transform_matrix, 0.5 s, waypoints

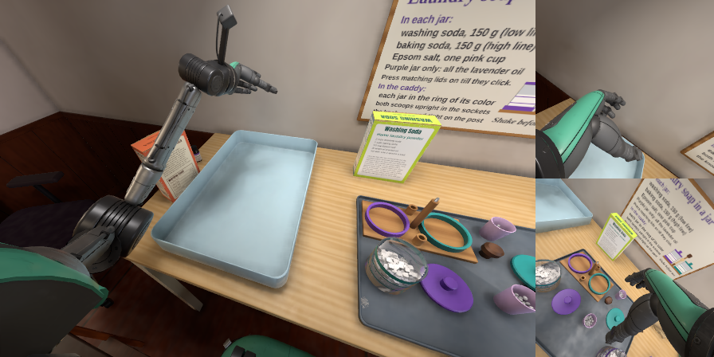R 398 -392 290, 0 0 -100, 97 26 0, 96, tips 16 -12 123, 21 106 124, 4 106 125, -13 107 122, -28 104 102. L 670 217 326, 64 -61 -47, -71 -70 -5, 90, tips 15 6 124, 22 -100 125, 4 -99 125, -13 -84 120, -27 -91 109. Base. Head 18 37. Camera 138 27 498, 68 25 -69, 31 -95 -4
right matrix: -0.259 0.966 -0.003 0.398 0.966 0.259 0.005 -0.392 0.005 -0.002 -1.000 0.290; gripper: 0.096; thumb: 0.016 -0.012 0.123; index: 0.021 0.106 0.124; middle: 0.004 0.106 0.125; ring: -0.013 0.107 0.122; little: -0.028 0.104 0.102
left matrix: 0.300 -0.709 0.639 0.670 -0.365 -0.704 -0.609 0.217 0.881 -0.050 -0.470 0.326; gripper: 0.090; thumb: 0.015 0.006 0.124; index: 0.022 -0.100 0.125; middle: 0.004 -0.099 0.125; ring: -0.013 -0.084 0.120; little: -0.027 -0.091 0.109
base: 0.000 0.000 0.000
head: 0.313 0.644

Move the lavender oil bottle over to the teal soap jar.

right matrix: -0.259 0.966 -0.003 0.398 0.966 0.259 0.005 -0.391 0.005 -0.002 -1.000 0.290; thumb: 0.015 -0.013 0.123
left matrix: 0.306 -0.709 0.636 0.670 -0.363 -0.704 -0.610 0.216 0.880 -0.044 -0.472 0.325; gripper: 0.096; thumb: 0.015 0.012 0.123; index: 0.024 -0.106 0.124; middle: 0.006 -0.106 0.125; ring: -0.010 -0.040 0.070; little: -0.021 -0.039 0.061
base: 0.000 0.000 -0.001
